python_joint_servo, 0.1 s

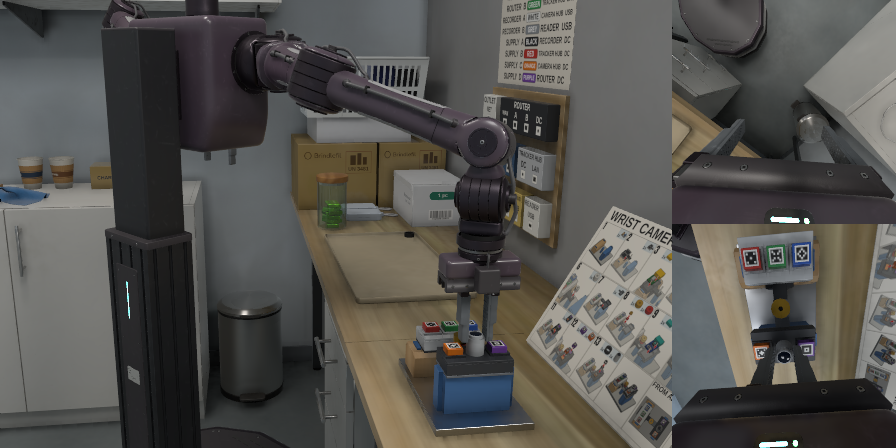R joints 95 125 -114 53 -73 10 149, -32 -753 882, 1 0 -100, 77 -64 0, 26. L joints -30 116 12 108 -63 15 121, 410 421 975, 0 0 -100, 0 100 0, 110. Torso joints 769. Base. Camera -873 -1238 1284, 72 65 -24, 68 -74 0
right.servo_j([1.666, 2.180, -1.988, 0.917, -1.266, 0.170, 2.606])
right.gripper.move(0.026)
left.servo_j([-0.527, 2.019, 0.207, 1.888, -1.108, 0.256, 2.114])
left.gripper.move(0.110)
torso.move(0.769)
base.move(0.000, 0.000, 0.000)

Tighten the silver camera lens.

right.servo_j([1.667, 2.180, -1.990, 0.918, -1.265, 0.168, 2.607])
right.gripper.move(0.041)
